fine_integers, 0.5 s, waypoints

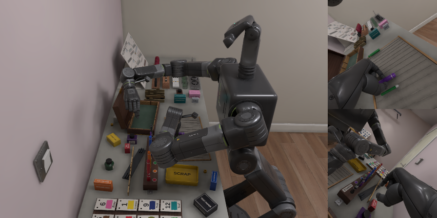R 456 -142 173, -12 41 -90, -25 87 43, 11, tips 15 28 124, 15 65 126, 6 43 74, -10 40 66, -21 39 60. L 252 -203 22, -7 0 -100, -7 100 0, 2, tips 15 -34 124, 16 -58 125, 6 -44 67, -10 -40 59, -21 -40 54. Base. Camera 310 999 980, 1 -83 -56, -100 -2 2
45634,-14212,17348,4225,-29798,-6730,1100,1475,2821,12431,1512,6511,12555,628,4330,7416,-986,4044,6626,-2149,3926,5969,25188,-20304,2160,1115,-30696,8,183,1528,-3424,12399,1582,-5813,12511,648,-4401,6723,-967,-4003,5949,-2103,-3956,5407,0,0,0

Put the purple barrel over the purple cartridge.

42978,-12903,20510,5894,-30238,-6339,1120,1457,2872,12443,1486,6538,12558,620,4339,7474,-988,4055,6625,-2127,3935,5969,26510,-16347,9190,3335,-28246,1724,0,1706,-5033,11829,1873,-4279,11910,653,-4408,6263,-1060,-4175,5597,-2121,-4082,5096,-4,0,0
